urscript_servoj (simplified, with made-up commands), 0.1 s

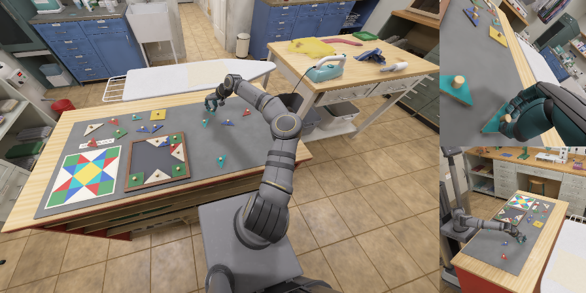R joints 42 68 75 66 -45 52 -32, 637 26 33, 2 2 -100, 71 70 3, 16, tips 13 25 104, 18 55 105, 4 54 105. Torso joints 493. Base. Head -14 54. Camera 11 140 575, 56 -14 -81, -25 -97 0
servoj([0.7337, 1.1893, 1.3105, 1.1514, -0.7800, 0.9017, -0.5566])
rq_move(203)
set_thumb([0.013, 0.025, 0.104])
set_index([0.018, 0.055, 0.105])
set_middle([0.004, 0.054, 0.105])
set_torso([0.493])
set_base([0.000, 0.000, 0.0000])
set_head([-0.2498, 0.9507])

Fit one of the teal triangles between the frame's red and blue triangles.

rq_move(229)
set_thumb([0.013, 0.029, 0.104])
set_index([0.018, 0.051, 0.105])
set_middle([0.004, 0.049, 0.105])
